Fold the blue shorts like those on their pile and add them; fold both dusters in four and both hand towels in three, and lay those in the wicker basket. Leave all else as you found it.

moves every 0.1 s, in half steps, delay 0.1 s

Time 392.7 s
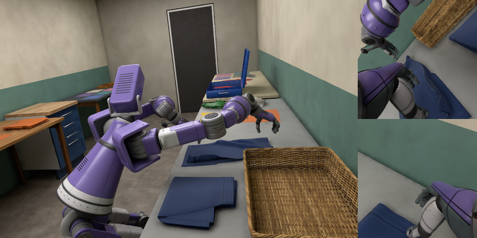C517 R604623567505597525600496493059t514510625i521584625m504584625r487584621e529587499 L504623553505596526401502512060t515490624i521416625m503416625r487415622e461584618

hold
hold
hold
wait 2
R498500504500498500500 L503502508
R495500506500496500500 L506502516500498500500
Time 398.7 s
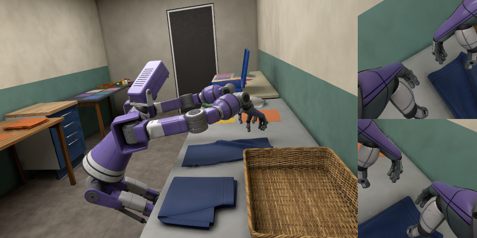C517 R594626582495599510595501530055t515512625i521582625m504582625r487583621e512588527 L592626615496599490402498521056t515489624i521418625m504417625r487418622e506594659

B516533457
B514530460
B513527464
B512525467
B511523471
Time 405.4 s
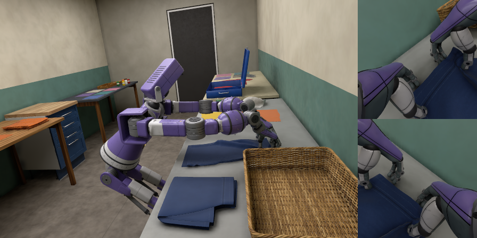C517 R604649564495599511600504506048t515516624i521578625m504581625r487578621e511600536 L610649594493599491411498545052t514486624i521420625m504418626r487422622e535606657

R494508499t501519496i500490499m500492500r500495500 L497510503t501499500i500501500m500502500r500502500
R496508500t501514497i500492499m500492500r500494500 L497510503t501496500i500505500m500505500r500505500
R496508498t500507499m500493500r500493500 L497510503t501496500
R495510498i500495500m500494500r500494500 L496510505i500505500m500505499r500505500
R494510499t499501500i500497500r500494500 L494510504t500497500i500504500m499505499
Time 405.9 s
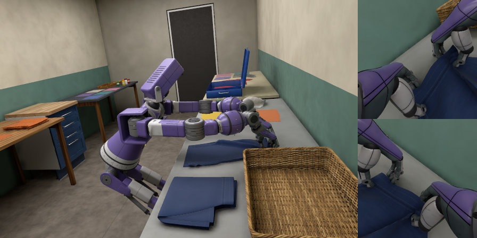C517 R603649564495599511600504506016t517536621i520565623m504571624r487570621e510600534 L609649595493599491411498545041t515482624i521426625m505425626r487426622e535607659

R494510499i500497500m500496500 Lt500497500i500504500m499505500r500505500
R494510499t499500501r500497500 L497510503i500504500
R493510497t500505499i500495499m500495499r500498500 L497510503t501498501i500505500m500504500r500505500
R493510497t500508498i500494499m500495499r500498500 L496510505t501498501m500504500
R493510497t500511497i500492498m500494499r500498500 L496510505t501498501i500505500m500505500r500504500
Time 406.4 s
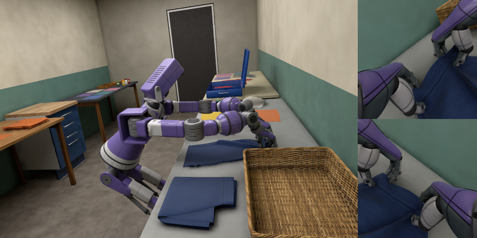C517 R602649564495599511600504506013t517537621i521563624m504567624r487564621e509600532 L608649595493599491411498545030t514477624i521431625m504431625r487432622e535607661

R494510499t500511497i500491498m500494499r500498500 L494510504t500497500m500505500
R494510499t500511496i500491497m500493498r500498500 Lt500497500i500505500m500505500r500504500
R493510497t500510496i500490497r500497500 L497510503t500497500
R493510497t500511496m501493498 L496510505i500505500m500505500r500505499
R493510497 L496510505t500497501
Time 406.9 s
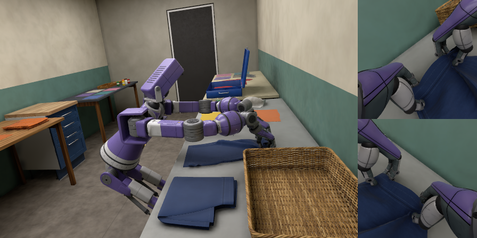C517 R600649564495599511600504506007t517541621i521561624m504565624r487561622e508600530 L606649596493599491411498545019t515472624i521437626m504437626r487436622e535607663

Rt500511496 L496510505t500497501i500505500m500506500r500506499
R495512498i499490497m500493498r500499500 Lt500496500
L498512504t500494500
R497510497r500498500 Lt500494499i500504499m501505498r501504500
Rt500512495 Lt501486496i500508497m501508497r501507500
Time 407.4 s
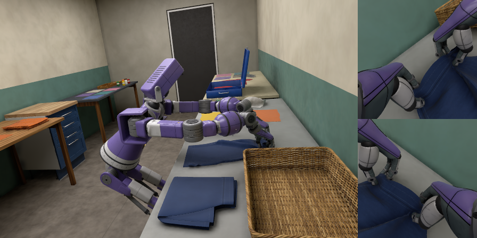C517 R599649564495599511600504506006t517541621i521560624m504564625r487559622e508600529 L605649596493599491411498545013t515469625i521442626m504439627r487442621e534608665

Ri499490497m500493498 Lt502479493i499512496m501510496
R500512496 Lt502477491i499512495m500510495r500505500
Lm500508496
Ri499489497m501492498
Rt500513495r500499500
Lt501481492m500507497
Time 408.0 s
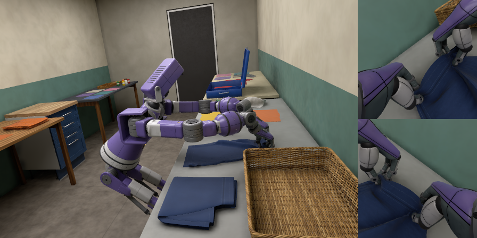C517 R599649564495599511600504506005t517541622i521559625m504563625r487557622e508600529 L605649596493599491411498545001t516461623i521447624m504444625r487449622e534608665

R497512497t500514495i500489496m500492497r500498500 Li499511495
hold
Lr500502499
Li500512496
R500512496
Rt500515494i499488496 Lr500501500
Lt502480492m501508497r500502500
hold
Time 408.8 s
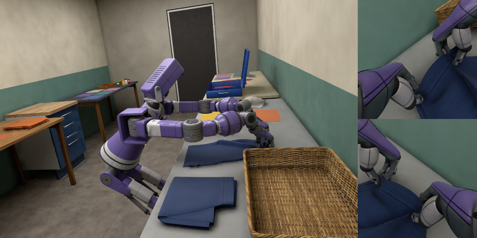C517 R599649564495599511600504506005t517541622i521559625m504563626r487556622e508600529 L605649596493599490411498545001t516462623i520447625m504445625r487450622e534608665

Rm500491497
R497510497 Li499512495
R497506497r500499500 L501506503
R496500498498500499500 L499500502
R496490500497502497500 L499490502501498498500
R496476500498502495500t500515494 L497476501500496496500
R495464502499502493500t500513495i499489496r500499500 L496462500501496494500
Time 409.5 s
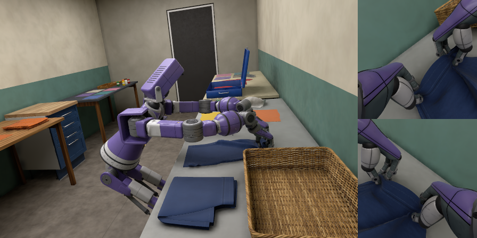C517 R599648564496599511600503506004t517541622i521559625m504561626r487555622e507599527 L605649596494599491411498545000t515462623i519447625m504446625r487451622e534607665

R492458503498502490500t499507498i499492498m501496498 L495456502499496493500
R492454503497502488500t499504499i500494498m501497499 L495454502498498490500
R493454501497500488500 L493454501498500490500
R493456501499500488500i500494498m500497499 L493454501498500490500
R492454503499500488500 L494454499498500490500
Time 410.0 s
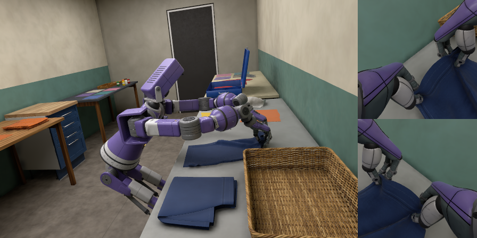C517 R597637565505599508600494505004t517540623i521558625m504559625r487554622e504594523 L604638596501599490410506542000t515461623i519447625m504446625r487451622e534604669

R494454504498500490500 L494454499497500488500
R495454502498500490500m500497499r500499500 L493454501497500488500e498480519
R493456501498500490500 L494454504499500488500
R493454501497500488500 L493456501498500490500
R495454502497500488500 L493456501498500490500
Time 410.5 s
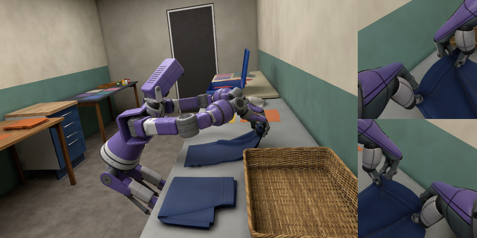C517 R596625565515599507599484505004t516540623i521558625m504559625r487553622e501590519 L603625596512599488411516542000t515461623i519447625m504446625r487451622e534599673

R495458502498500490500 L493460501498500490500
R496466500499500493500 L495464502498500490500
R496474500499500493500 L497474501499500493500
R497482501 L498484499
R500490500 L500492500499500497500
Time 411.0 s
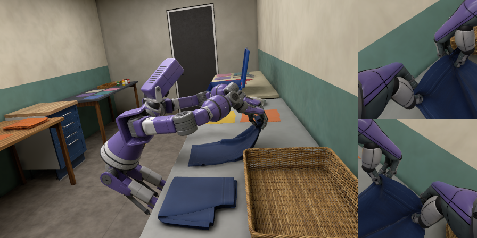C517 R595615565525597505597475505004t516540623i521558625m504559625r487553622e499586517 L601615596520597486413524542000t515461623i519446625m504446625r487451622e533596676

L500496500
hold
hold
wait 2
R497496501499500497500 L497496501
R497488501t500507498i499494498m500497499 L497488501501500498500t503478491i500514494m500507497
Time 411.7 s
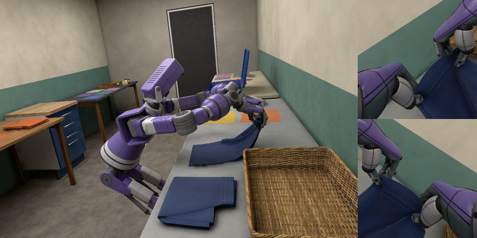C517 R595614565525597505597475505004t516540623i521558625m504559625r487553622e499585517 L601614596521597486413525542000t515461623i519446625m504446625r487451622e533596676

R495476502500500496500 L495474502500500496500
R492464503499500493500 L491464500499502493500t503477490i501515494
R488452501498500490500i500493498 L488452501498502490500i501515494m501508497r500501500e495478511
R488442503497500488500t500508497 L488444503496500489500e495474511
R486436502497500488500 L486438502496500489500r500501500e496474509
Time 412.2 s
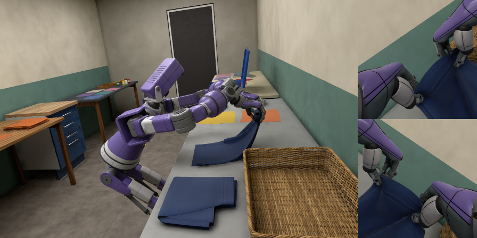C517 R593605566531595504595469505003t516540623i521558625m504558625r487553622e497583515 L599605597527595485415531542000t516461623i523447625m504447625r487451622e533593677

R486438502499500488500m500496499 L486438502497500488500e497478507
R488436503499500488500 L486434502497500488500e495474506
R487434505498500486500r500499500 L486432502497500488500
R487436505498500486500 L488436503497500488500
R488438501497500488500 L488438501499500488500
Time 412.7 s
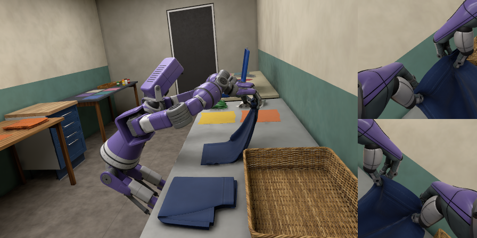C517 R590589567542591502591458506003t516539623i521557625m504558626r487553622e494576514 L596588597537591482419541541000t516461623i522447625m505447625r487452622e531587679

R488434501497500488500 L488436501499502488500
R488434503497500488500 L488436501497502488500
R488436503499500488500 L488436503497500488500
R489434504499500488500 L488434501497500488500
R490434502498500490500 L488434501498500490500e493470497
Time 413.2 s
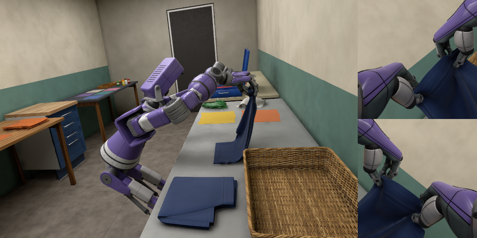C517 R587571567552586500585448507003t516540623i521557625m504558626r487552622e492570514 L594571598547586480424551540000t516461623i522447625m505447625r487452622e530581679

R490436502496500489500 L490436502498500490500e491464496
R488438501497500488500e489474506 L491436505498500490500
R488434503497500488500e494478508 L490434502497500488500
R488434501499500488500e502488510 L490434502497500488500
R492436503498500490500e505490513 L490438502499500488500
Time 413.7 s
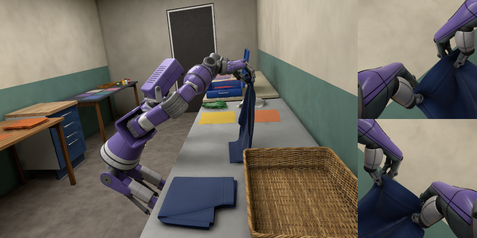C517 R584554568560580498580440508003t516540623i521557625m504557626r487552622e490564516 L591554598555580478430559539000t516461623i522447625m505447625r487452622e528573678

R493436501498500490500 L490436502498500490500
R489434504497500488500e502484514 L490434502497500488500
R489436504497500488500e505492513 L491436500497500488500
R490438502499500488500e504488515 L493438501496500489500
R494448499498500490500 L495450502497500492500
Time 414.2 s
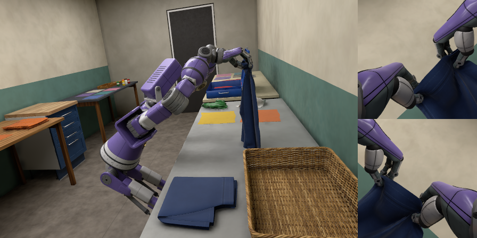C517 R583537568568574497573433510003t516540623i521557625m504557626r487552622e491561520 L589537598563574476436567538000t516461623i522447625m505447625r487452622e526566675

R495456502499500493500 L495458502499500493500
R497472501498500495500 L496470500501500494500
R497482501 L498482499
R498492499 L500492500499500497500
hold
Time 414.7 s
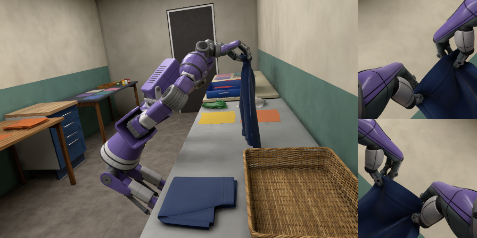C517 R582528568571570496570429511002t516540623i521557625m504557626r487552622e491558522 L589528598566571476439570538000t516461623i522447626m505447625r487452622e525562673

hold
hold
hold
hold
Li497515493
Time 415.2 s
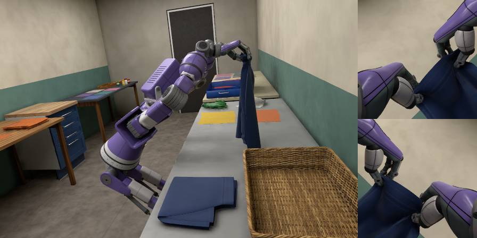C517 R582528568571570496570429510002t516540623i521557625m504557625r487552622e490558522 L589528598567570475440570538000t516461623i522447626m505447625r487452622e525562673

hold
Lt502477490
hold
hold
hold
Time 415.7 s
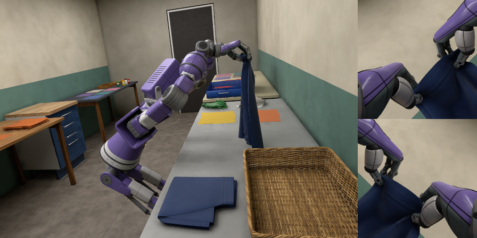C517 R582529568571570496570429510002t516540623i521557625m504557625r487552622e491558522 L589528599567570475440570538000t515460623i519446625m505447625r487452622e525562673

hold
hold
hold
hold
hold
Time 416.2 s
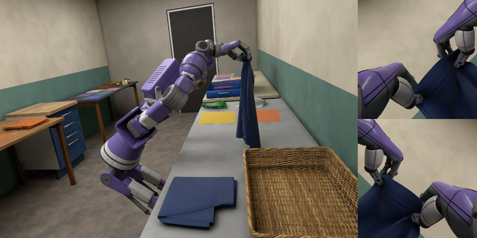C517 R582529568571570496570429510002t516540623i521557625m504557625r487552622e491558522 L589528599567570475440570538000t515460623i519446625m505447625r487452622e525562673

hold
hold
hold
hold
hold
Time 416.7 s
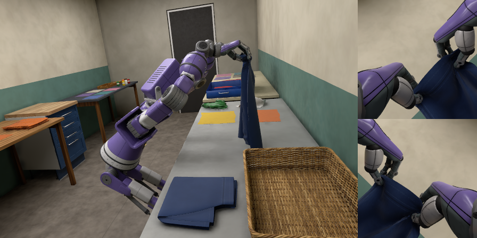C517 R582529568571570496570429510002t516540623i521557625m504557625r487552622e491558522 L589528599567570475440570538000t515460623i519446625m505447625r487452622e525562673

R504500500 L504502500
R512502497 L510504498
R522506495 L520508494
R531510494 L529510494
R539514492 L536516492499498502500
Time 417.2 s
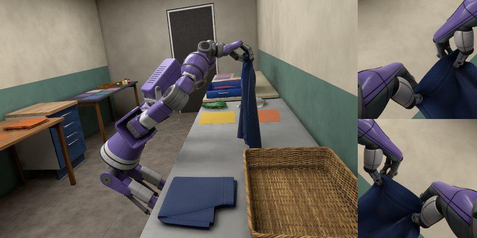C517 R585529568571570496570429511002t516540623i521557625m504557625r487552622e491558523 L592529598567570475440570538000t515460623i519446625m505447625r487452622e525563672

R539516492 L536518492
R530518492 L529520494
R520520496503500499500 L517520497
R504518500502500501500 L503520499
R490518502 L490520502500500500500
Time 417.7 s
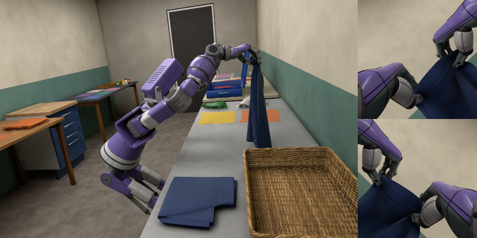C517 R593535566571571496570430510002t516540623i521557625m504557625r487552622e495562525 L599535596566571476439570537000t515460623i519446625m505447625r487452622e527566670

R476518504501500503500t500510497i499492497m500497498 L478520505501500503500e498506523
R466520507t501512496i499491497m500496498 L468520507500500504500
R459520508501500503500t501515495i499490497 L458518509500500504500
R454520510500500504500t501517493i499488495m501495497 L454520510
R451520511t502520492i499486495m501494497r500499500 L451520511501500503500
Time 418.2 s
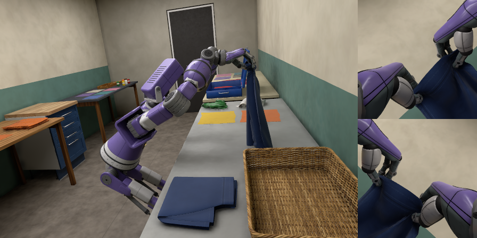C517 R584541568569572497572431509002t516540623i520558626m504557625r487552622e492564518 L590540598565572476437568537000t515460623i519446625m505447625r487452622e527568677

R451520511500500504500t502522490i500484494m501493497 L454522510502500505500
R456520509i500484494 L458522509
R464522508500498504500 L462522507500500504500
R466524507m500493497 L464524508500500504500e494504522
R465524508500500504500 L464526508e493500519
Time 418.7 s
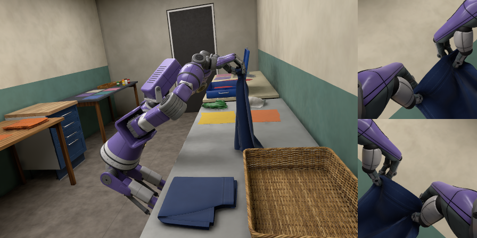C517 R574546570567574497574433510001t516540623i522557626m504556625r487551622e488565514 L580546600563574476435566537000t515460623i519446625m505447625r487452622e526570681

R465524508 L465524508501500503500
R465526508500500504500r500499500 L468526507503500503500
R469526506502500505500m501493497 L469526506502500505500
R469526506 L466526507
R468528507501500503500 L466526507501500503500
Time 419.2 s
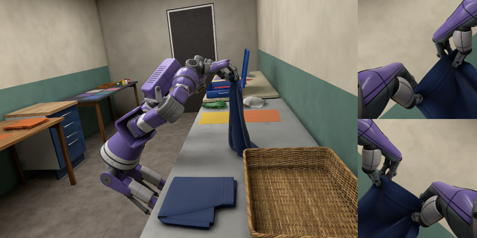C517 R565553572565576498576435509001t516540623i522557626m504556625r487551622e485567510 L571553602560576477433564538000t515460623i519446625m505447625r487452622e525572686

R466528507500500504500t502523490 L468528507501500503500
R468528507 L469530506500500504500
R471528506500500504500 L471528506500500504500
R475524506t501520492i498485494 L475524506
R480518504t501522491i498484494 L480518504501500503500
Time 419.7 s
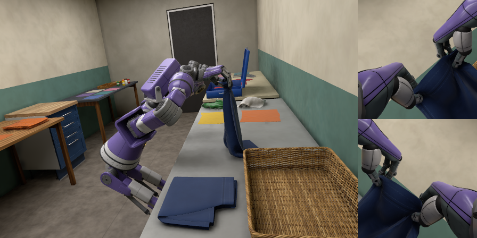C517 R557560573563578498577437509001t516541624i522557626m505556625r487550622e483569507 L563560604559578477432562538000t515460623i519446625m505447625r487452622e524575690

R485514504t501520492i499485495m500493497 L486512502
R490508502501500503500t501512495i500489496m500495498 L490508502
Rt500510497i500490497r500499500
R500500500
Rt500511496
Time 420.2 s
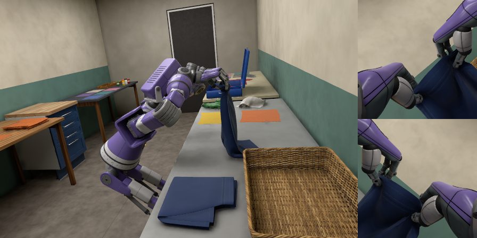C517 R554563574562578499578438509002t516539624i521557626m504556625r487550622e482570506 L560563604558578478431562538000t515460623i519446625m505447625r487452622e524576691

hold
Rt500512496
hold
hold
hold
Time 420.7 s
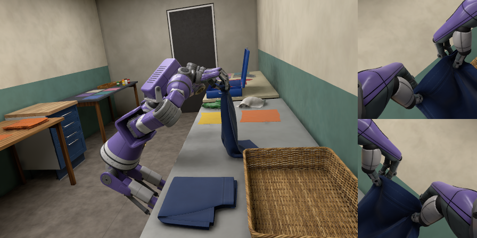C517 R554563574562578499578438509002t516539624i521557626m504555625r487549622e482570506 L560563604558579478431562538000t515460623i519446625m505447625r487452622e524575691

hold
L500500500
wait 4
B498500500
B489500500
B473500500
B458500501
B447500501
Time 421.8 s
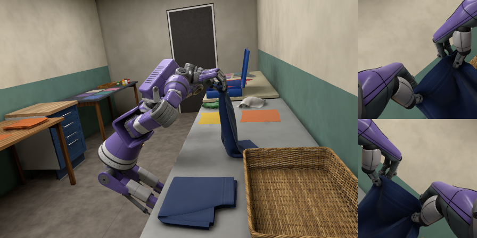C517 R548564575562579499579439508002t516539624i521557626m504555625r487549622e477570507 L554564605557579478431561538000t515460623i519446625m505447625r487452622e519576692

B445500501
B449500501
B460499501
B474499500
hold
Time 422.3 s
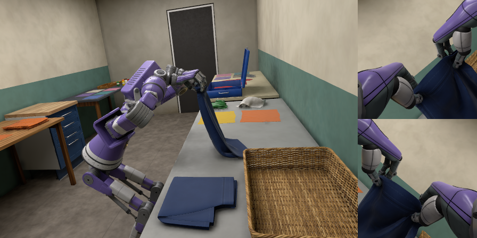C517 R522563581562578499578438509002t516539624i521557626m504555625r487549622e452570512 L527563611558578478431562538000t515460623i519446625m505447625r487452622e493576698

hold
hold
hold
hold
hold
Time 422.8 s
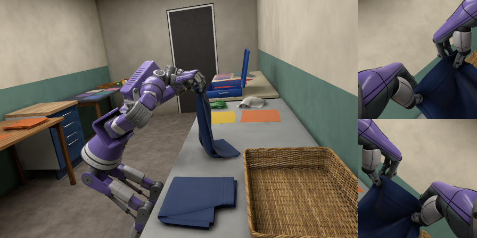C517 R522563581562578499578438509002t516539624i521557626m504555625r487549622e450570512 L528563611558579478431562538000t515460623i519446625m505447625r487452622e491576698

hold
hold
hold
hold
hold
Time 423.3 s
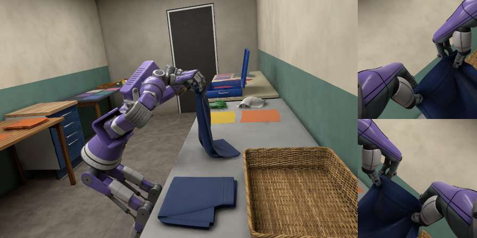C517 R522563581562578499578438509002t516539624i521557626m504555625r487549622e450570512 L527563611558578478431562538000t515460623i519446625m505447625r487452622e491576698

hold
hold
hold
hold
hold
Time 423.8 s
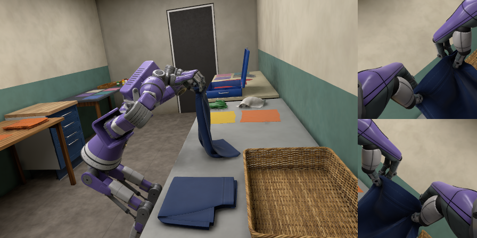C517 R522563581562578499578438509002t516539624i521557626m504555625r487549622e450570512 L527563611558579478431562538000t515460623i519446625m505447625r487452622e491576698

R498504499 L500504500
R497508501501500503500 L497508501501500503500
R496516500501500507500 L495516502501500507500
R493522501502500510500 L493522501502500510500
R490532502503500512500 L491532500503500512500
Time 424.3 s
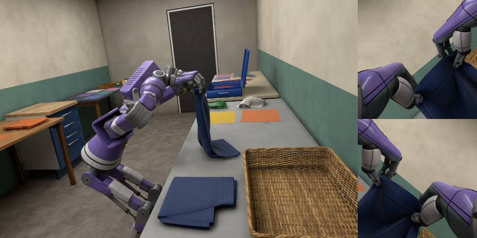C517 R521566581560580499580441508002t516539624i521557626m504555625r487549622e450570512 L527566611555580478429559538000t515460623i519446625m505447625r487452622e491576698

R488538503502500514500 L490538502502500514500
R488540503501500516500 L489540504503500517500
R488540503503500517500 L488540503503502517500
R488542501503500517500 L488540501504502515500
R488540501502500514500 L488540501504500515500
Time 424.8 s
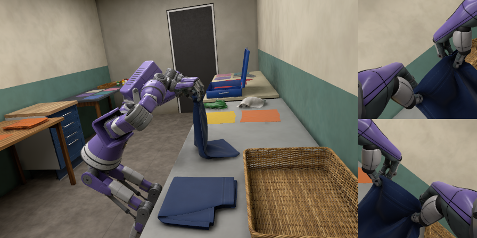C517 R517576581548588501587452507002t516539624i521556626m504555625r487549622e450572511 L523576612544588480422548540000t515460623i519446625m505447625r487452622e492579699

R488534501502500514500 L490536502503500512500
R491528500501500512500 L493528501501500512500e498502505
R495520502501500507500 L495518502503500508500e499500502
R497512501502500505500 L497510501502500505500e500500500
L498506499
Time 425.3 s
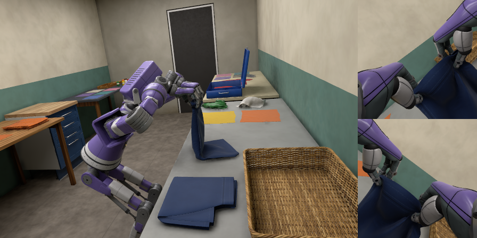C517 R515584582540592503592460506002t516539625i521556626m504555625r487549622e451575511 L521584612535592482418539541000t515460623i519446625m505447625r487452622e492581700

hold
hold
hold
hold
hold
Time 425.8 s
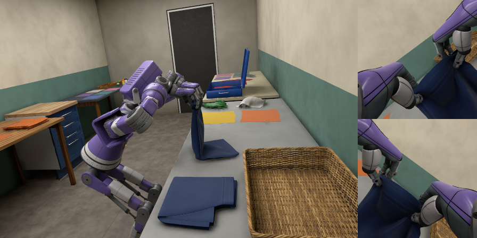C517 R515584582538592503592461506002t516539625i521556626m504555625r487549622e451575510 L521584612534592482418539541000t515460623i519446625m505447625r487452622e492581700

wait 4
R500496500 L502496501
R503492499 L504492500
R507482499499500497500 L507482499499500497500
R512476499498500495500 L510474498500500496500
R514466498498500495500 L514466498498500495500
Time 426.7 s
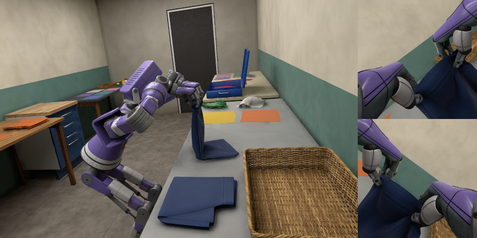C517 R516583582539592503592461506002t516539625i521556626m504555625r487549622e451574511 L522583612535592482418539541000t515460623i519446625m505447625r487452622e492581699

R517462497500500496500 L517462497498500495500
R520458496501500494500 L520458496498500495500
R520456494499500493500 L522456495499500493500
R520454494499502493500 L522456495499500493500
R521456497499502493500 L521456497499500493500
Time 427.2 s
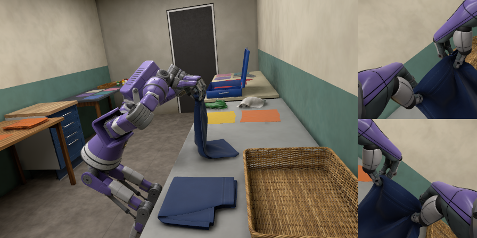C517 R520573581544590502590456506002t516539625i521556626m504555625r487549622e452571513 L527572611539590481420544541000t515460623i519446625m505447625r487452622e493577696

R521456497499500493500 L521456497499500493500
R522456495498500495500 L521456497499500493500
R522458495498500495500 L520458494498500495500e497478488
R522456495499500493500 L522458495498500495500
R521456497499500493500e500480513 L522458495499500493500
